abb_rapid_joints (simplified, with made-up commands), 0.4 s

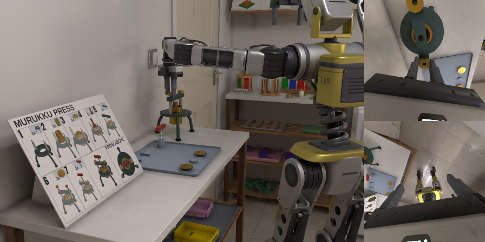R joints 152 5 -124 62 -26 104 -135, 401 -44 504, 0 0 -100, 0 -100 0, 110. L joints 100 61 -97 69 -86 93 127, 498 453 206, 0 0 -100, -87 -49 0, 26. Torso joints 466. Base. Camera -1138 888 486, 93 -28 -23, -29 -96 0
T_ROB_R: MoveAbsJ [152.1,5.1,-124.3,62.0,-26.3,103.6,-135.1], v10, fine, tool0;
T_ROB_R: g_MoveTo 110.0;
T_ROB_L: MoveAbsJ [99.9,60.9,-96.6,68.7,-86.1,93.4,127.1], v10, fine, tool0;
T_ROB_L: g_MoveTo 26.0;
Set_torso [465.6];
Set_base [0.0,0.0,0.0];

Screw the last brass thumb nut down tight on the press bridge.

T_ROB_R: MoveAbsJ [152.0,5.3,-124.4,62.9,-26.4,103.0,-134.9], v10, fine, tool0;
T_ROB_L: MoveAbsJ [99.0,61.0,-95.9,68.9,-86.5,93.2,76.5], v10, fine, tool0;
T_ROB_L: g_MoveTo 0.2;
Set_torso [468.8];
Set_base [0.0,-0.1,0.0];
